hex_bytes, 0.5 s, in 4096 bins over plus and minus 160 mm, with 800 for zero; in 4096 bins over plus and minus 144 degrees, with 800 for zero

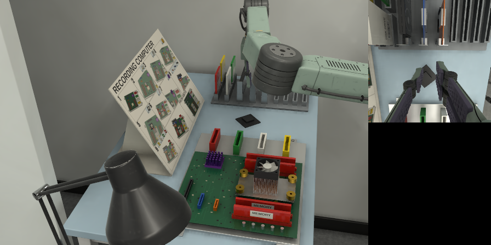R 190 689 1296, 3 99 10, 97 -1 -25, 24. Base. Camera 809, -3 54 84, 100 5 0

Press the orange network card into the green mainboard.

CA191885D8007B5800CCC800800800
